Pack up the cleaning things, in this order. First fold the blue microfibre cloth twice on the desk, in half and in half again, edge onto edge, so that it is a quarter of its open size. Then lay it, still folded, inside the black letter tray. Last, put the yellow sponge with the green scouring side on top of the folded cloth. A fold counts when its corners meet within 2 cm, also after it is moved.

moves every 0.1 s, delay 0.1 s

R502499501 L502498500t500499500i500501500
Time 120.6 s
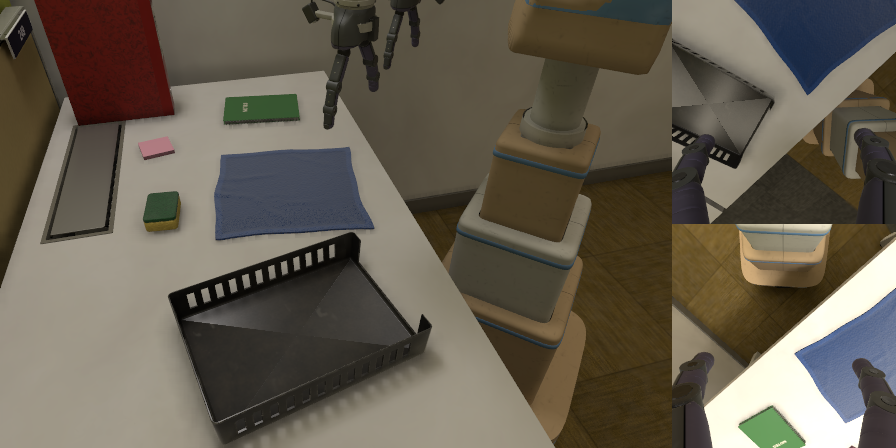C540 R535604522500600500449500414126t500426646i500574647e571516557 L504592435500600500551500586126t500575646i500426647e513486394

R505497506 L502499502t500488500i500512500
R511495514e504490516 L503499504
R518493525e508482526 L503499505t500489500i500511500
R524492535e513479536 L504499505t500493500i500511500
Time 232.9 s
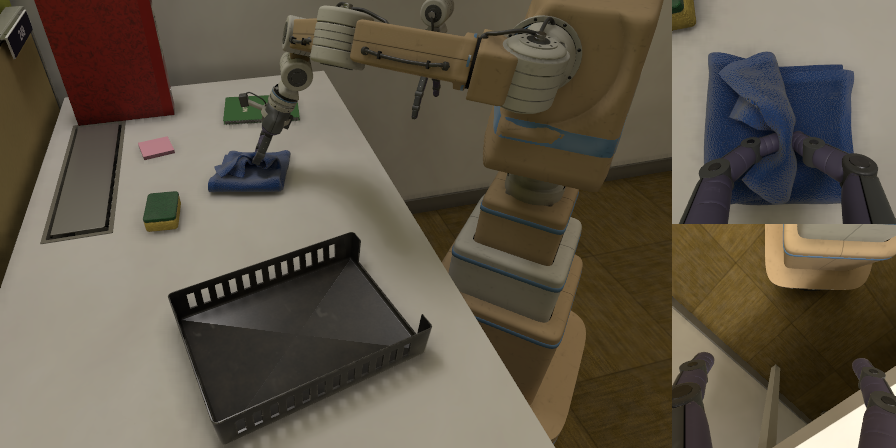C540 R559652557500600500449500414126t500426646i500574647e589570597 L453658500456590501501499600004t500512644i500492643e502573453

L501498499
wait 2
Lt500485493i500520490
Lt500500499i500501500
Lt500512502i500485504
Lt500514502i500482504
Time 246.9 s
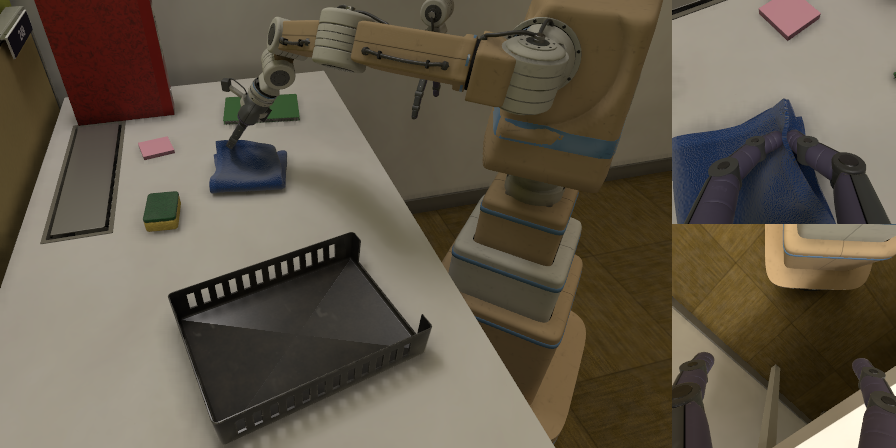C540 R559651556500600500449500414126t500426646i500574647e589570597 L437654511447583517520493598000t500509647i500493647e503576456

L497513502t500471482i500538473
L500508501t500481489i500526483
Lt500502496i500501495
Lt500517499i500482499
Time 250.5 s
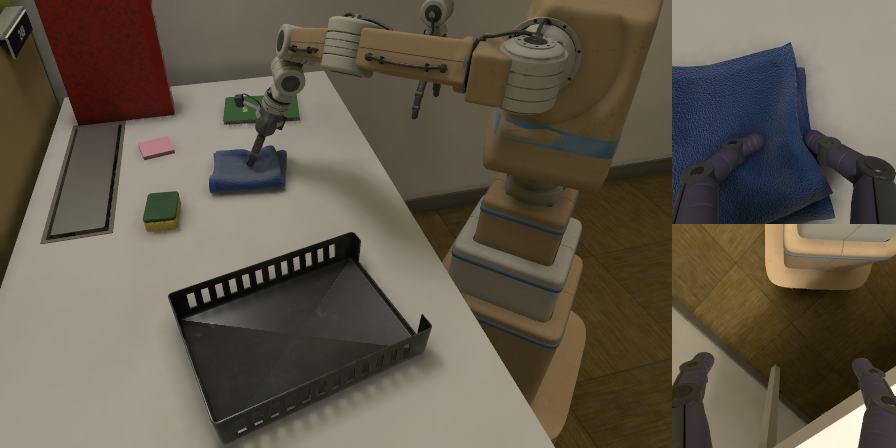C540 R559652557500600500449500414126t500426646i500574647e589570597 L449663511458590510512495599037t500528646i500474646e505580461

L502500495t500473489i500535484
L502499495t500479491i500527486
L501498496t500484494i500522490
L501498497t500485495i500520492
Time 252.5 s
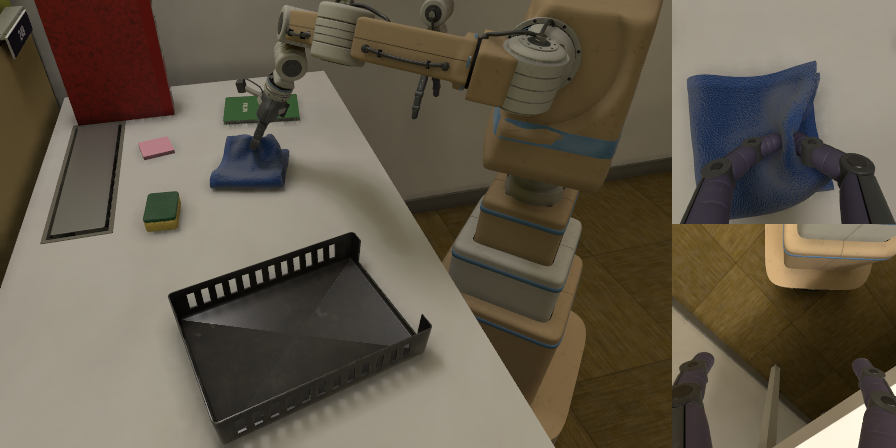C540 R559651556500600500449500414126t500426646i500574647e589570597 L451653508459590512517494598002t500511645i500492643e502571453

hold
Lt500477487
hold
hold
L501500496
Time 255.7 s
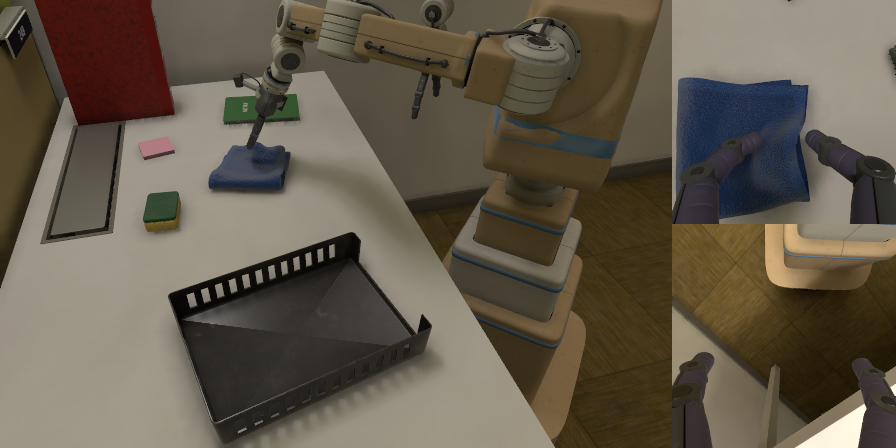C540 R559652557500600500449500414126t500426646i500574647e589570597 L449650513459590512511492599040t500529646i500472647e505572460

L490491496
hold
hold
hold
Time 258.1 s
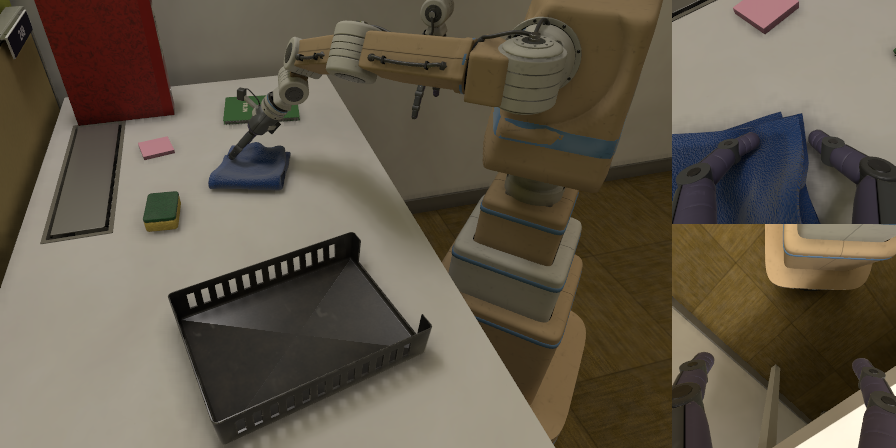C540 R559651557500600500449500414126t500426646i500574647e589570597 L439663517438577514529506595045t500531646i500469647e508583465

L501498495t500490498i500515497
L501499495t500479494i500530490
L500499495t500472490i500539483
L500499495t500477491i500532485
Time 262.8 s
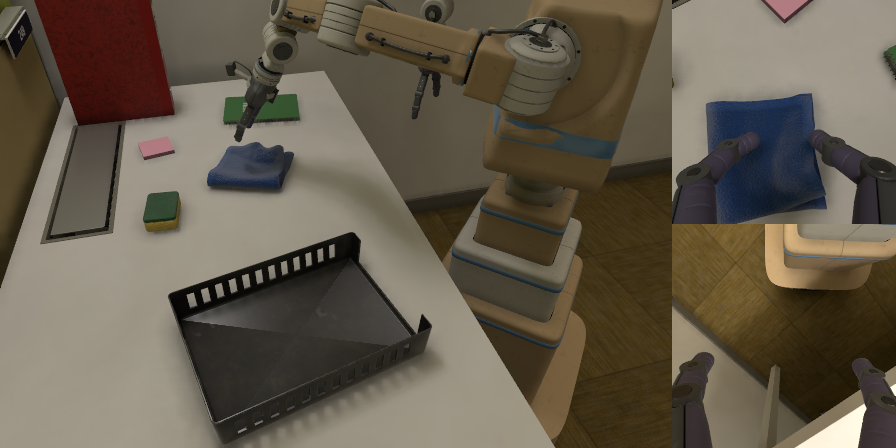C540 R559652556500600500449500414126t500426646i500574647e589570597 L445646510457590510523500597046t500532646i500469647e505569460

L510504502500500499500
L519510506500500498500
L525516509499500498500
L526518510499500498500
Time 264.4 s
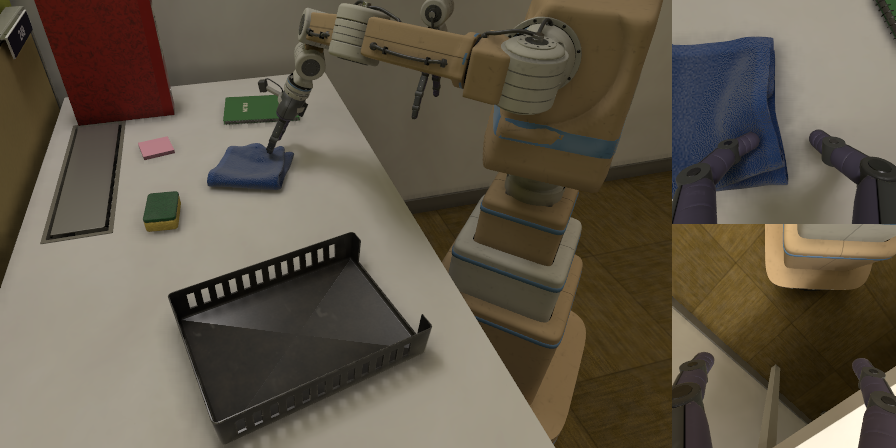C540 R559652557500600500449500414126t500426646i500574647e589570597 L461659520460591509523500597046t500532646i500469647e509577467

L491471481
L487472472i500498500
L486477470t500501500
L489482476
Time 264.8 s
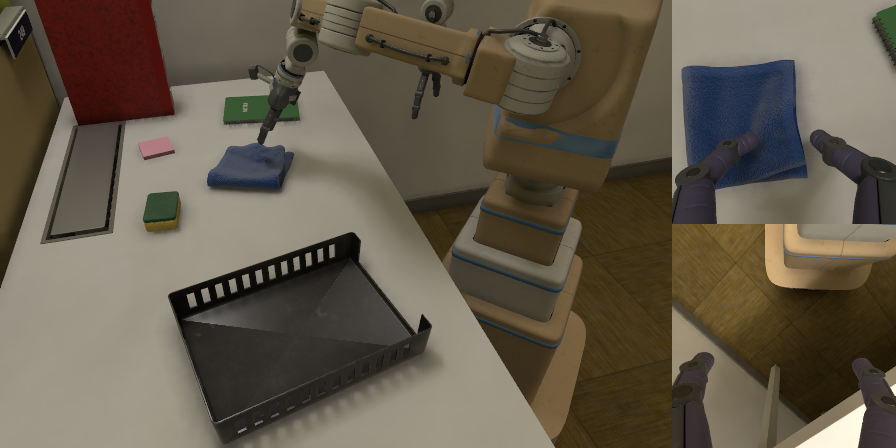C540 R559652557500600500449500414126t500426646i500574647e589570597 L457648513460591510523500597048t500533646i500468647e505569460

L495489486
hold
hold
L501499499
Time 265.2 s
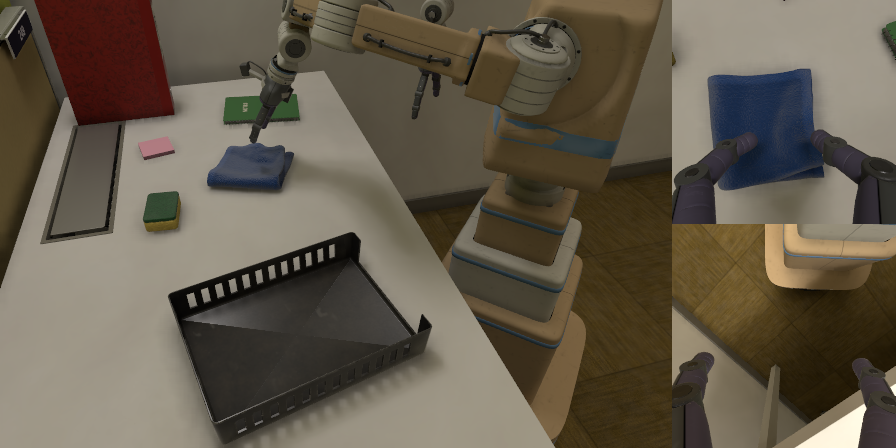C540 R559652556500600500449500414126t500426646i500574647e589570597 L454645508460591509523500597049t500533646i500467647e503566454

L501499499
hold
L501502502499500501500t500497500i500504500
L501507507496500502500t500491498i500513497
L501512511493500503500t500497499i500505499
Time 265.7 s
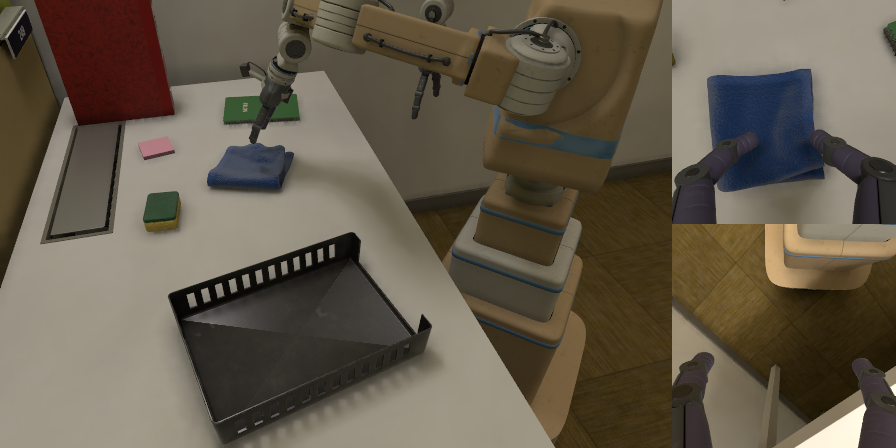C540 R559651556500600500449500414126t500426646i500574647e589570597 L454646508460591508523501597046t500532646i500469647e503566455

L502514512492501503500t500488497i500517495
L501514511492501503500t500499501i500501501
L501514510493500503500t500491498i500513497
L502510508495500503500t500504502i500493503
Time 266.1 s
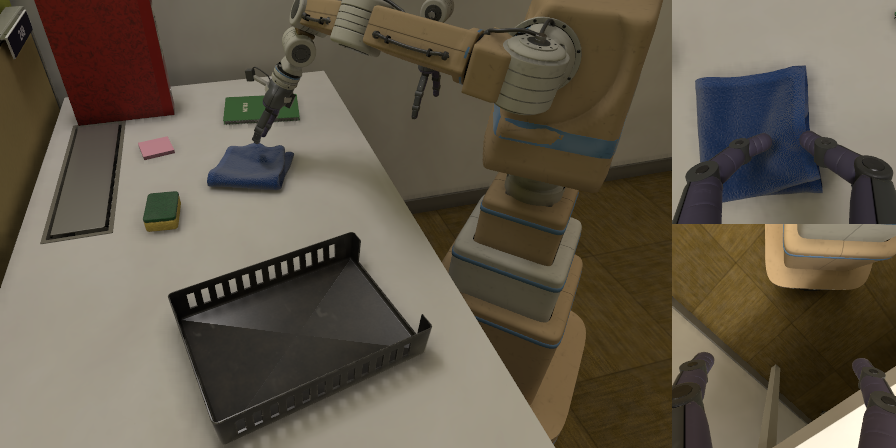C540 R559652557500600500449500414126t500426646i500574647e589570597 L454652513457590498523513596026t500524645i500480644e511572469

Le522521523
L502499500499500502500t500504502i500492503
L502505497499500501500
L502511501499501502500i500499500
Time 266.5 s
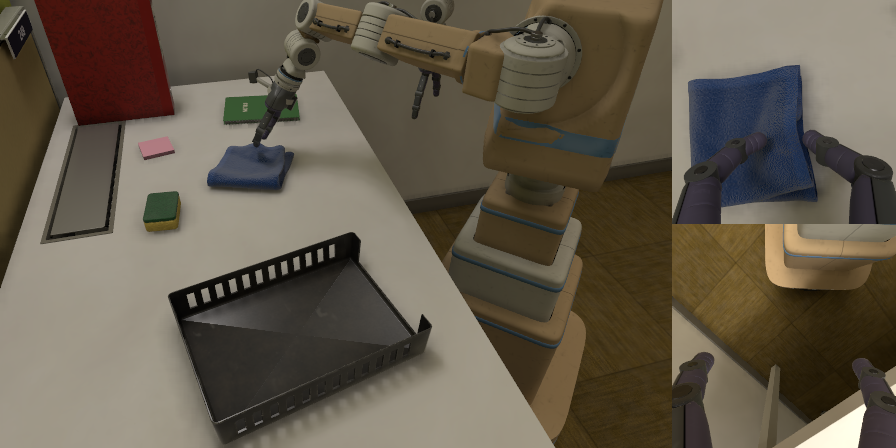C540 R559652557500600500449500414126t500426646i500574647e589570597 L454654516454589495523517596033t500526646i500476647e520580479

L502516500498500501500
L503516497e501507499
L504513494e494498494
L502505495501500500500e493496495
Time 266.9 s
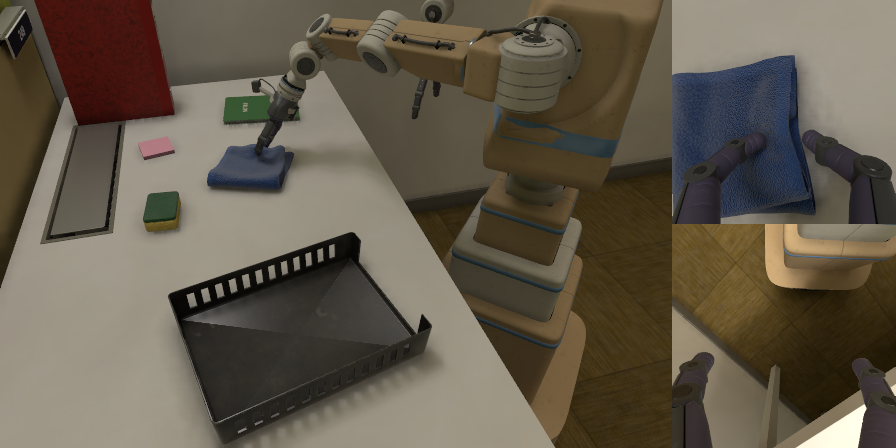C540 R559652557500600500449500414126t500426646i500574647e589570597 L454661516453588493523520595034t500525646i500475647e524586481

L501500496
L500498495500500500500t500499500i500501500
L500498494t500496499i500505499
L501498494t500488496i500518494
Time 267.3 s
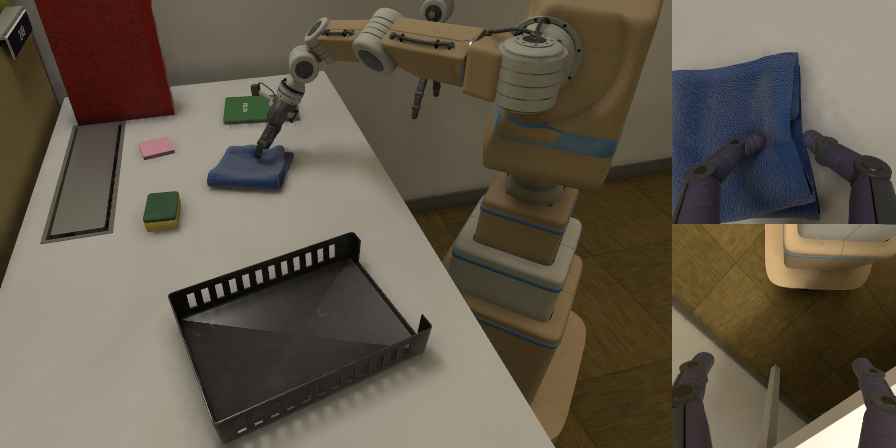C540 R559652557500600500449500414126t500426646i500574647e589570597 L454662515454588493523519595033t500525646i500476646e522584480

L501498493t500495500i500504500
L501498493t500502501i500498501
L501498494t500493498i500510497e498501497
Lt500481492i500526488e500503500
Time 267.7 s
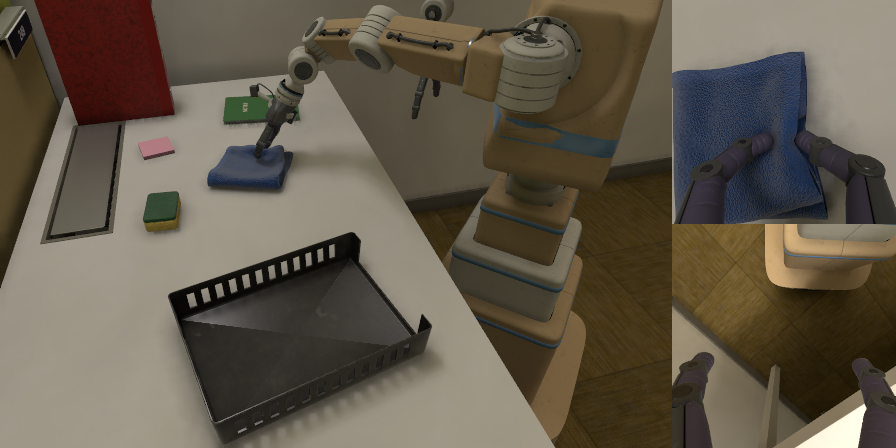C540 R559652557500600500449500414126t500426646i500574647e589570597 L453662514453588494523519595022t500520645i500482645e520583478

Lt500478491i500530485
Lt500487495i500519491
Lt500485494i500522489
hold
Lt500482491i500527485
Lt500480490i500528483
L503496496i500529483
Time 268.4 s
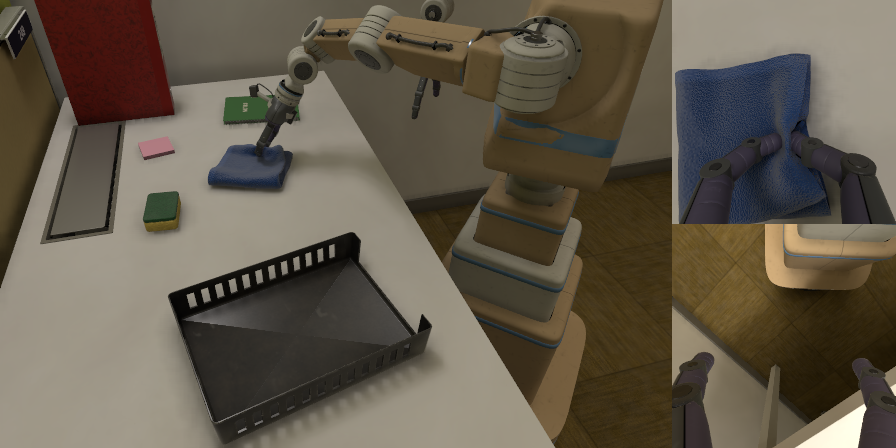C540 R559652557500600500449500414126t500426646i500574647e589570597 L453662514454588493523519595002t500511643i500492643e519582478

L504492496e496494496
L505488496t500480489e495492496
L506487496t500479489i500530482e495492494
L505489496e496495496
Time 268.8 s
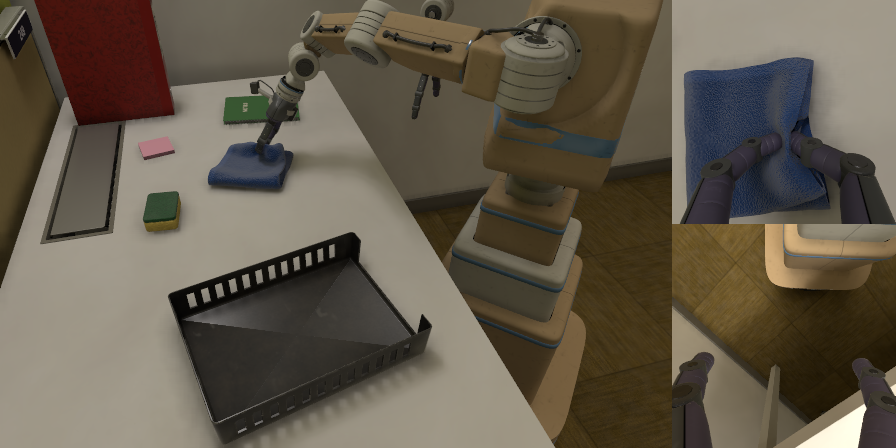C540 R559652557500600500449500414126t500426646i500574647e589570597 L454659513453588494523519595002t500510644i500492644e517579476

Le500499500
hold
hold
hold
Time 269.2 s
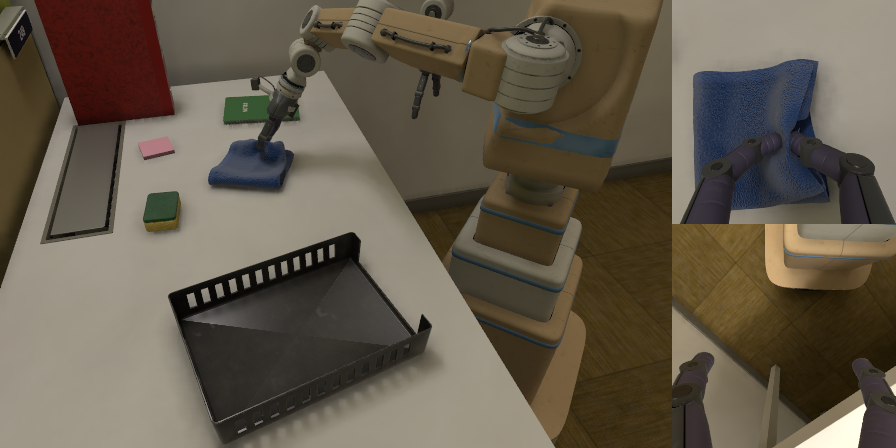C540 R559652557500600500449500414126t500426646i500574647e589570597 L455657513453588494523519595001t500510644i500492644e516577475

L502498498
hold
L500500497
L497503497
L496506498
L499508499
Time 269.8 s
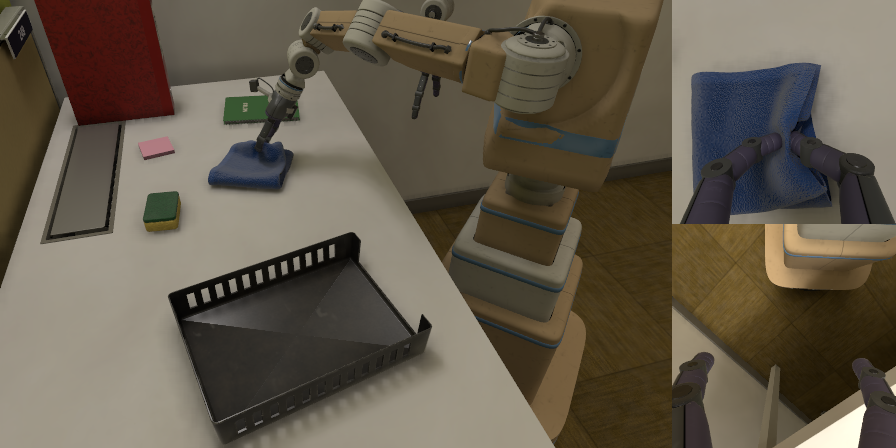C540 R559652557500600500449500414126t500426646i500574647e589570597 L453659513454588493523519595001t500510644i500492644e517578476

L502507500t500482490i500527484
L502503500t500496497i500510495
L504496503t500512501i500488501
L504487507t500518502i500480503
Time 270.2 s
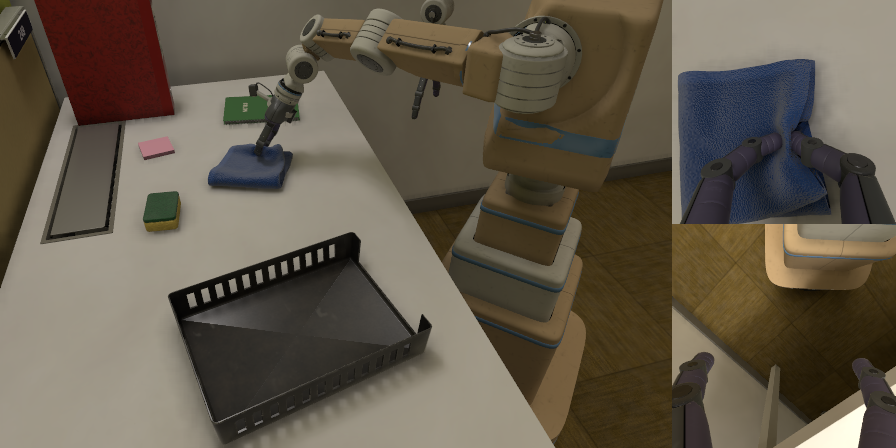C540 R559652557500600500449500414126t500426646i500574647e589570597 L453661514454588493523519595003t500512644i500492644e520584479

L504482505502500499500i500480503
L502479499506500498500t500511501i500484502
L498477494508500497500i500493500
L496474493509500497500t500503500i500496500
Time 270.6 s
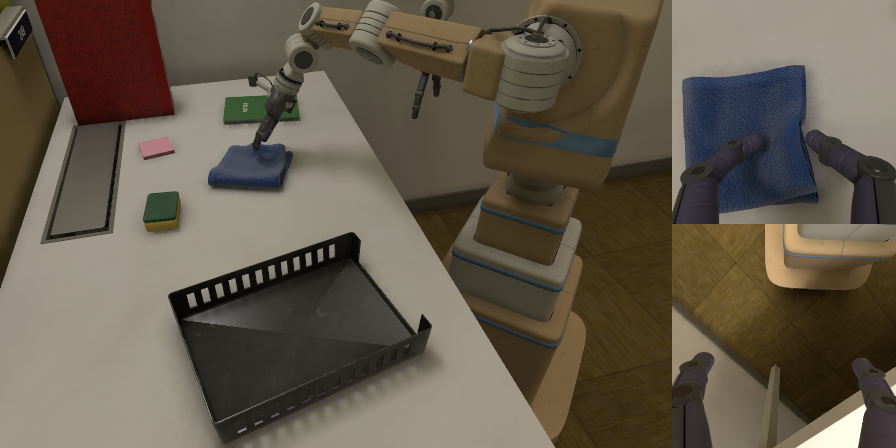C540 R559652557500600500449500414126t500426646i500574647e589570597 L453655516455589498523514596041t500530646i500471647e519580478

L494479488509500496500
L491482485509500496500
L494489489506500497500
hold
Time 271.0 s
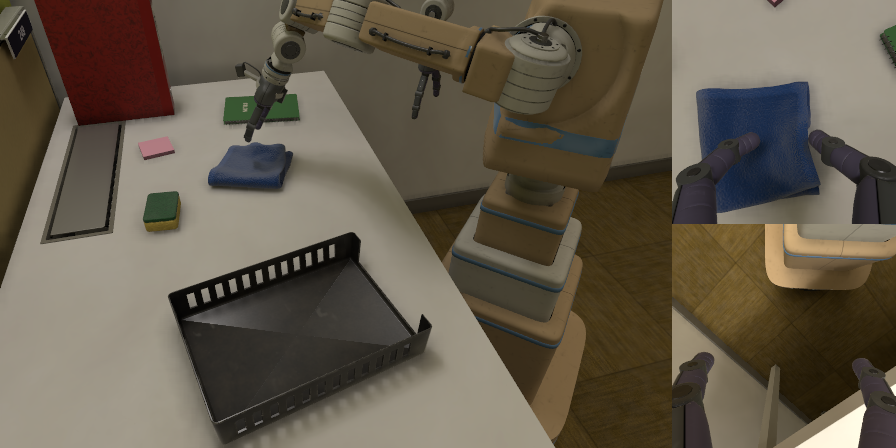C540 R559652557500600500449500414126t500426646i500574647e589570597 L450647513460591509524501597045t500531646i500469646e508569464

hold
hold
R501495499 L502496498
R501488499e500488499 L501488498e501494503
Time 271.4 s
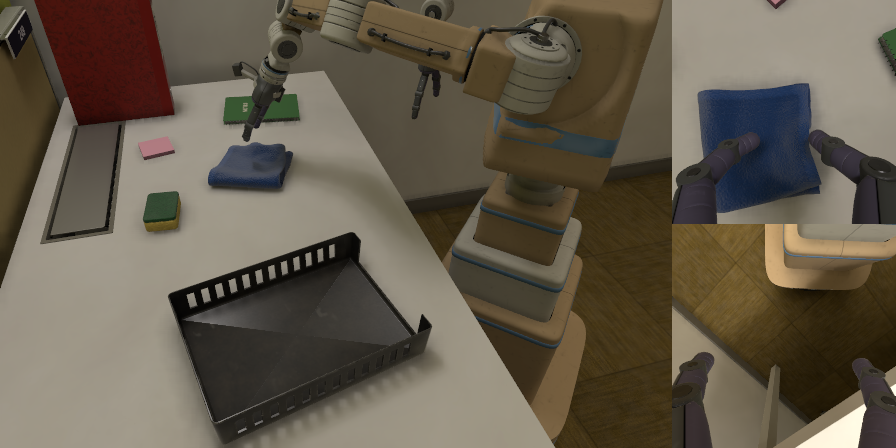C540 R559651557500600500449500414126t500426646i500574647e589570597 L450647512460591509524500597045t500531646i500469646e506568462

R501481499e501483499 L501480498e502487503
R501481500e500484499 L502480499e503487504
R501482500e501485499 L502482498500500500500e504487505
R501482500e501483499 L502482499e503484505
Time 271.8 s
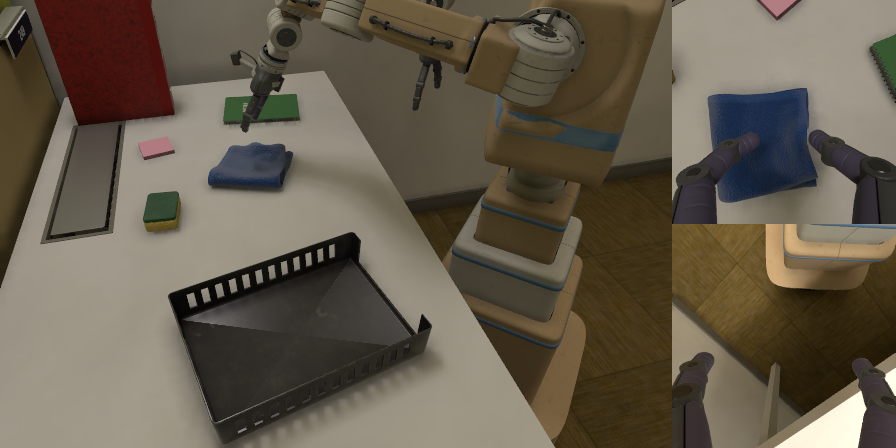C540 R559645557500600500449500414126t500426646i500574647e589564596 L450640512460591510524500597045t500531646i500469646e507563462

R501483499e500484499 L502483499e504485505
Re500491499 Le503494505
hold
hold
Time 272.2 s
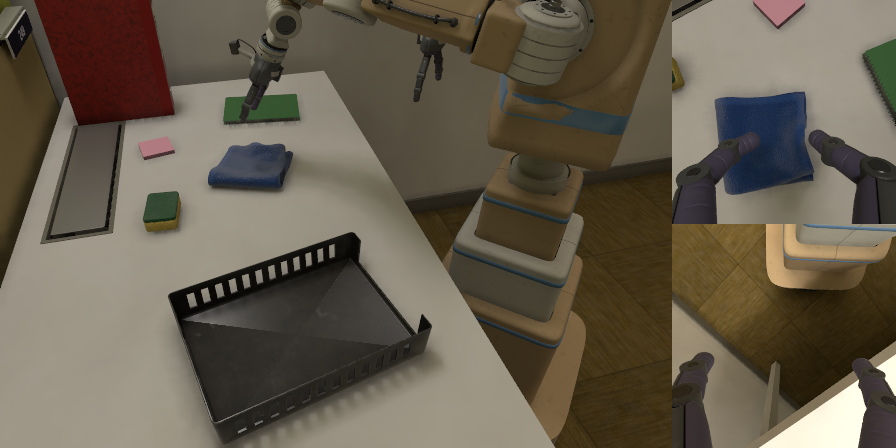C540 R559640556500600500449500414126t500426646i500574647e590558596 L450635512460591510524500597045t500531646i500469646e508557462

L501498499
hold
L502499497t500501500i500499500
L501504490502499499500
L501511482503499498500t500503500i500497500
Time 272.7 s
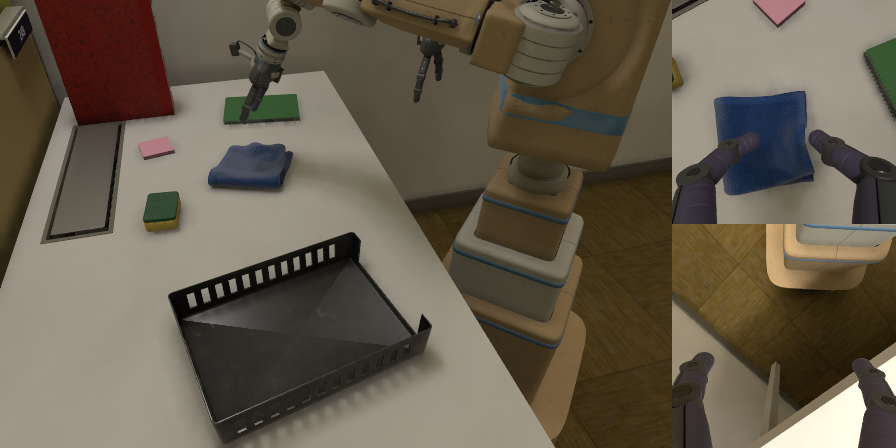C540 R559640557500600500449500414126t500426646i500574647e590558596 L449636512460591510524500597046t500532646i500469646e507557460

L500519472505498496500
L500524466507498495500t500504500i500496500
L499527461508497494500
L499528461508497494500t500503500i500497500
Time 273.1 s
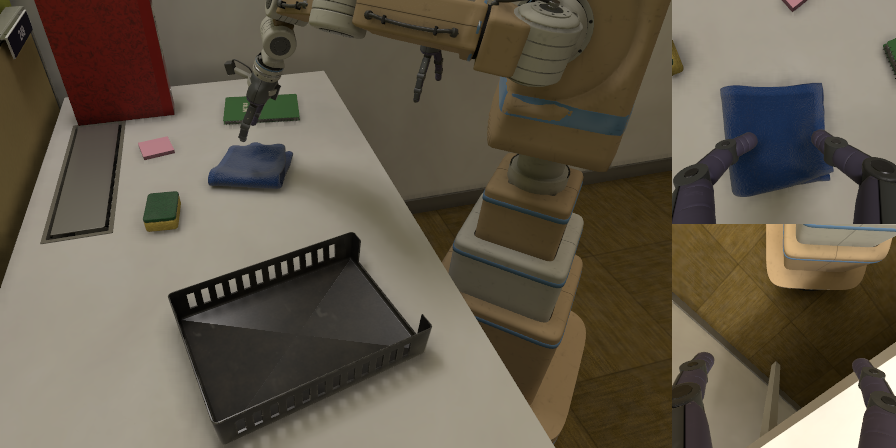C540 R559640557500600500449500414126t500426646i500574647e590558596 L449643503465592515521493597051t500535646i500467646e501560448

L500526467507498495500
L500524474506498496500i500498500
L501521483504499497500
L501519491
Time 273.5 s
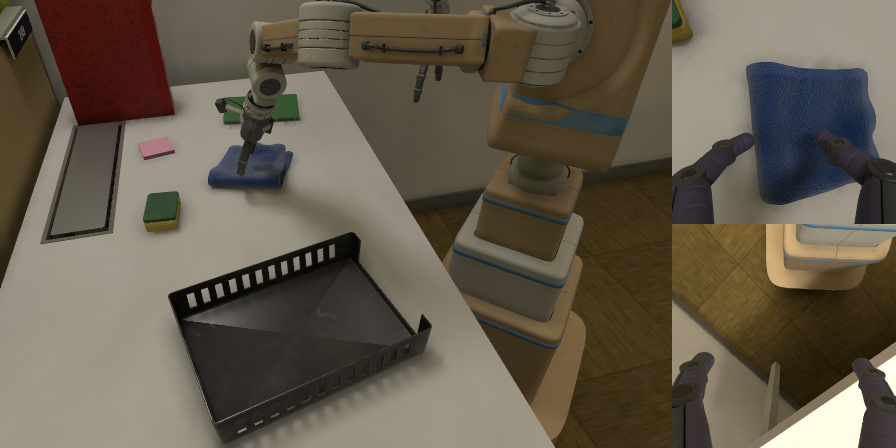C540 R559640556500600500449500414126t500426646i500574647e590558596 L448655489471593523517482597057t500537646i500464646e497566432

L501517496
L502516498
L502509500
hold
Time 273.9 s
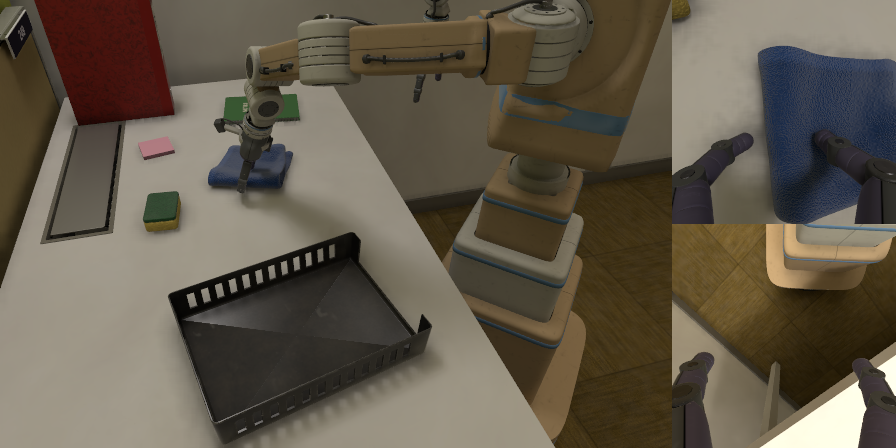C540 R559640556500600500449500414126t500426646i500574647e590558596 L448663487472593524516480597057t500537646i500463646e497571430

L501500502
L501500503
L502500503t500493499i500510499
L502501504t500485497i500522496
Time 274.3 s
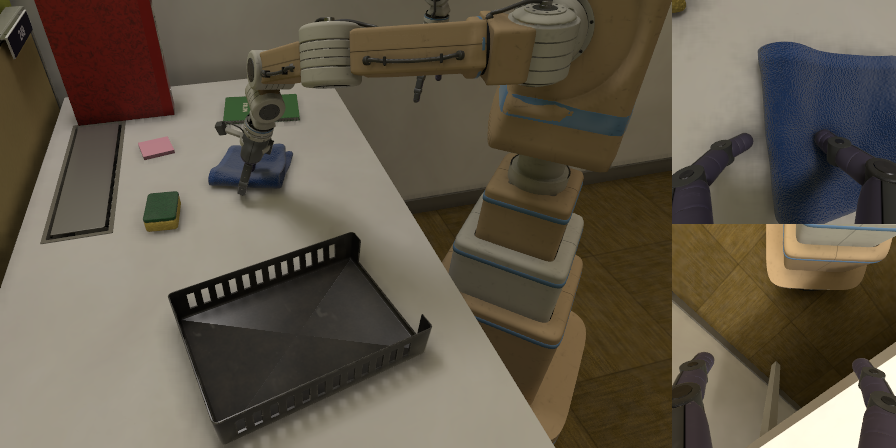C540 R559640556500600500449500414126t500426646i500574647e590558596 L448664487472593524516480597058t500537646i500463646e497572431

L502501504t500477494i500533490
L502499503t500476493i500531489
L502498503t500479493i500525490
L502499503t500488498i500511498
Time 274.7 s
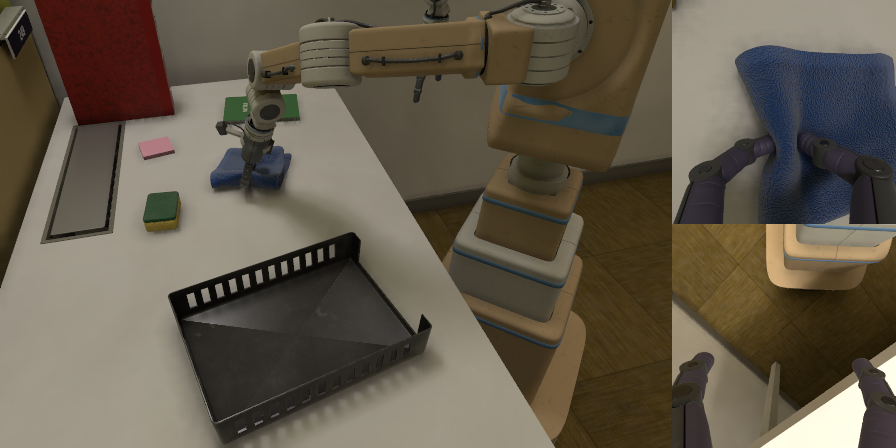C540 R559640556500600500449500414126t500426646i500574647e590558596 L448665488472593524516480597010t500518641i500491639e497572433

L502499503t500494500i500504501
L502500503t500495500i500503501
L502500503t500497500i500502501
L502500503t500495499i500504500
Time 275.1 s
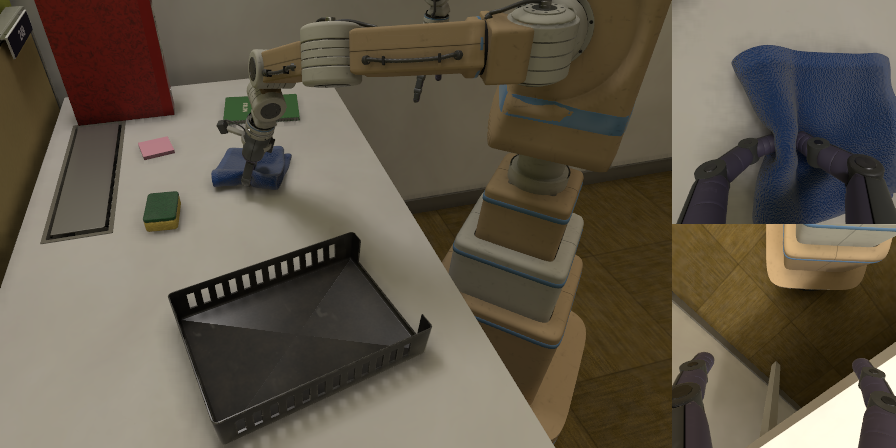C540 R559640556500600500449500414126t500426646i500574647e590558596 L448665490472593524516480597010t500516644i500489642e497573434

L502500503t500489497i500513496
L502501503i500513496
L502501502t500491497i500510497
Lt500494499i500506499
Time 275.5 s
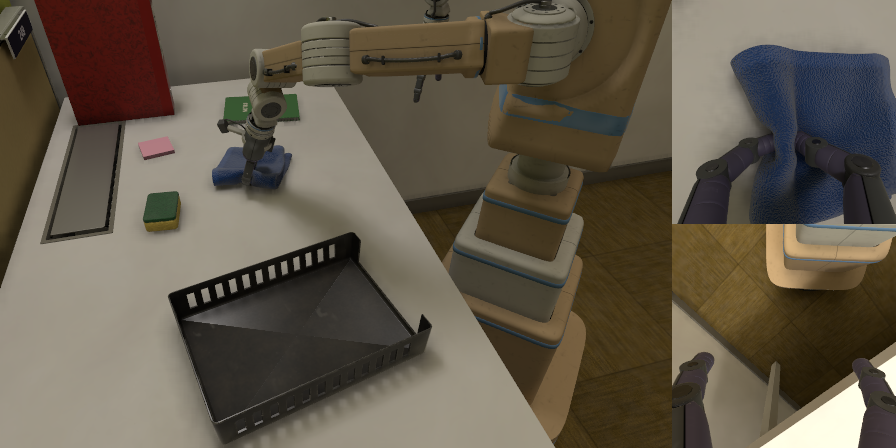C540 R559640556500600500449500414126t500426646i500574647e590558596 L448665491472593524516480597008t500514644i500490643e498573435

Lt500497499i500503500
Lt500491497i500511496
Lt500485493i500519491
Lt500478489i500528484
Lt500477488i500529483
L502497494499499500500i500529483
L504489485498499499500
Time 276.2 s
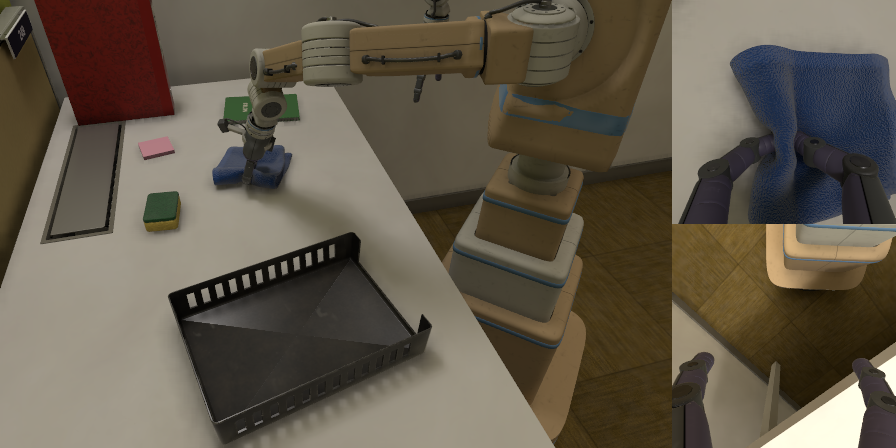C540 R559640556500600500449500414126t500426646i500574647e590558596 L449665491472593524516480597006t500513644i500490643e498573435

L504483477497499498500i500529483
L504479475497499498500
L504482480
L503490490
